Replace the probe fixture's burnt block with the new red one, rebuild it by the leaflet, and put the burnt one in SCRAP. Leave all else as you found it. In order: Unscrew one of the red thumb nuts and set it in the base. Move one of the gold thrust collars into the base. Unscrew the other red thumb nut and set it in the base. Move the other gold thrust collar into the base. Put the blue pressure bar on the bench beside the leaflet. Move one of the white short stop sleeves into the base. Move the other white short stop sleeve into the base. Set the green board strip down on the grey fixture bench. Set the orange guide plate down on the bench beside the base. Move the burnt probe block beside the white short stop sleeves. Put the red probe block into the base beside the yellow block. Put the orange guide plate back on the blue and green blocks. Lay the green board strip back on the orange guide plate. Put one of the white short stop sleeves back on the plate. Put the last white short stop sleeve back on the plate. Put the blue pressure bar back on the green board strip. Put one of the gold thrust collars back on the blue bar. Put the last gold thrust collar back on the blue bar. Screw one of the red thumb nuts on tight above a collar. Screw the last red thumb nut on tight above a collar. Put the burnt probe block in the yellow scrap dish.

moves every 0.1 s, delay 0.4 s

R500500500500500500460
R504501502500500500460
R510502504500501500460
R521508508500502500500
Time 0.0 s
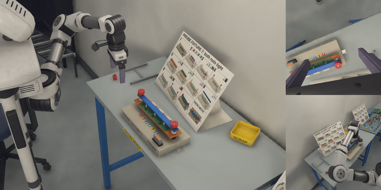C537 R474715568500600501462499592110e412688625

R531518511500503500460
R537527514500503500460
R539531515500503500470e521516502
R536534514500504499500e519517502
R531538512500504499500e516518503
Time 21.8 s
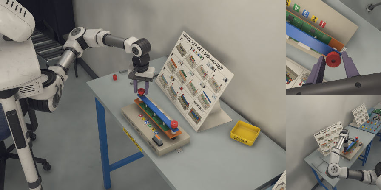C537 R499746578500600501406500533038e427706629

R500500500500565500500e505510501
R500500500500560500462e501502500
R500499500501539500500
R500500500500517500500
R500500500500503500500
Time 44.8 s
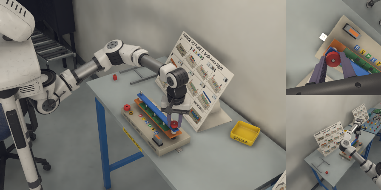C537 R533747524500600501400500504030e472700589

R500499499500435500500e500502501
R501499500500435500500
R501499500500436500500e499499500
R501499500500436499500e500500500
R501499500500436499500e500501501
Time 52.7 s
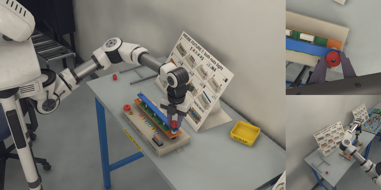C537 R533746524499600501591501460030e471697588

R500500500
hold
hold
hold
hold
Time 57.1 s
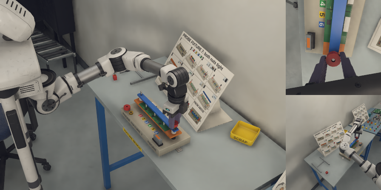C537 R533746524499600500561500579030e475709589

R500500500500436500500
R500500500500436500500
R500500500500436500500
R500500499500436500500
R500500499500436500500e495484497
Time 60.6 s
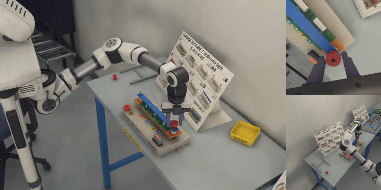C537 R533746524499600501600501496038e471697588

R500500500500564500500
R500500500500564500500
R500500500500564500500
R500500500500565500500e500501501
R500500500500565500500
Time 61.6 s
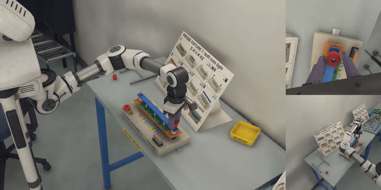C537 R533746524500600501437501423038e475707589

R501501500500564500500e500501500
R500500500500564500500e499496500
R500499500500564500500
R500500500500564500500
R500501500500564500500e500498499
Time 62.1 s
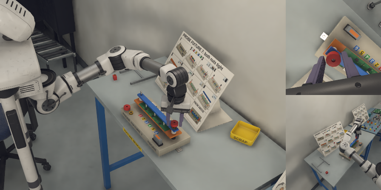C537 R533746524500600501402500522038e475707589

R500500500501564500500
R500499500501564500500e500499499
R500501500500564500500
R500501500500560500462
R500500500500540500500
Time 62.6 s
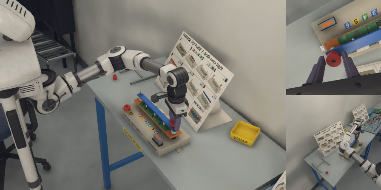C537 R533746524500600500476500597038e475708589

hold
R500500500500503500500
hold
hold
hold
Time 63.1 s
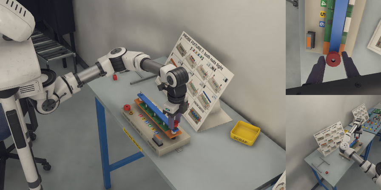C537 R533746524500600500561500579034e475709589

hold
R500500500500475500500
R500500500500451500500
R500500500500437500500
R500500500500436500500
R500500500500436500500
R500500500500436500500
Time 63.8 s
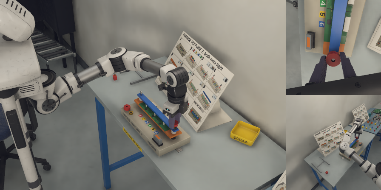C537 R533746524500600500553500585030e475709589

R500500500500436500500
R500500499500436500500
R500500499499436500500
R500500499500435500500
R500500499500435500500
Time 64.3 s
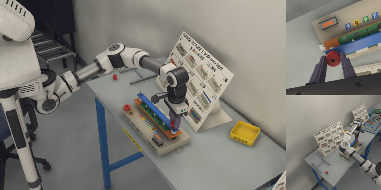C537 R533746524500600501449499586030e474704589

R500500499500436500500e497492499
R501500499500436500500e498497500
R501500499500436499500
R501500499500436499500e500501500
R501500499500436499500
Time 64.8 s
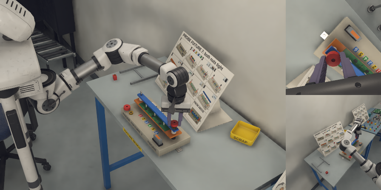C537 R533746524500600501400500492030e472698588

R501500499500436499500e502505501
R501500499500436499500e501503501
R501500499500436499500
R501500500500436499500e500500500
R501500500500436500500
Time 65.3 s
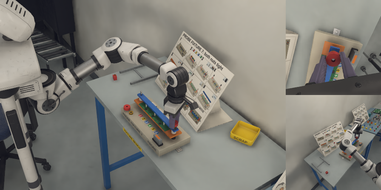C537 R533746524499600501462500408030e471697588

R501500500500435500500e501503500
R501500500500435500500e501502500
R501499500500436500500
R501499500500436500500
R501499500500440500510
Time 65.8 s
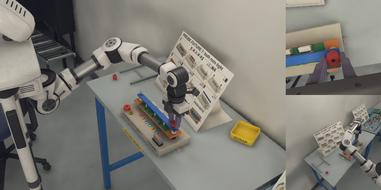C537 R533745524499600500565501424030e471697588

R501499500500460500508
R500499500500483500500
hold
R500500500
hold
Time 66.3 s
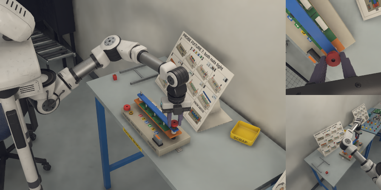C537 R533745524499600500597500523030e470693587

hold
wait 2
R500500500500523500500
R500500500500545500500
R500501501500558500500e506517504
R500501500500559500500
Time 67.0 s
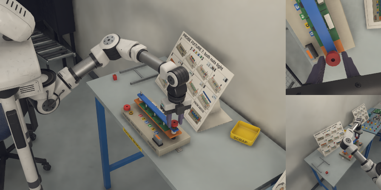C537 R533745524500600500593500537038e470692587

R500501500500559500500
R500500500500559499500
R500500500500559499500
R500500500500559500500
R500500500501558500500
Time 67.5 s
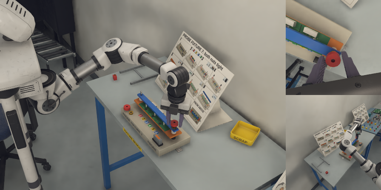C537 R533745524499600500591501460038e471698588

R500500500500558500500
R499501500500559500500
R500501500500559500500
R500500500500559500500
R500500500500559500500e500499500
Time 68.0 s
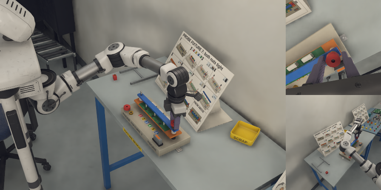C537 R533745524500600501514501401038e473703589

R500500500500559500500
R500500500500559500500
R500500500500559500500
R500500500500555500462e499496500
R500500500500536500500
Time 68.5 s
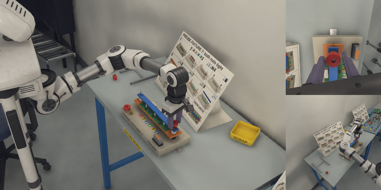C537 R533746524500600500423500436038e475707589

R500500500500515500500e497492500
hold
hold
hold
hold
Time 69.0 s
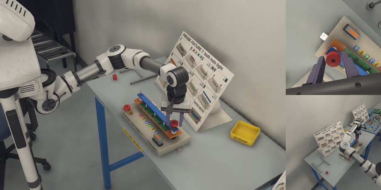C537 R533745524500600500401500513038e474706589

hold
R500499500500477500500
R500499500500454500500
R500499500500441500500
R500499500500440500500
R500499500500440500500
R500499500500440500500
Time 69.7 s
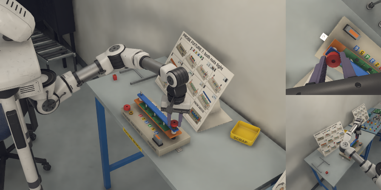C537 R533746524500600500400500505030e474705589

R500499500500440500500
R500499500500440500500e497490498
R500499500500440500500e500500500
R500499500500440500500
R500498500500440500500e499496499
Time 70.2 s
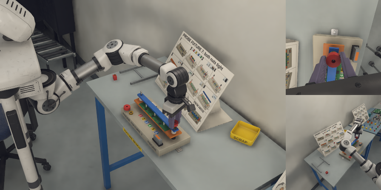C537 R533746524500600500444500417030e472699588

R500498499500440500500e500500500
R500497499500440500500
R500497499500440500500e500500499
R500496499500440500500e501502500
R500497499500444500500
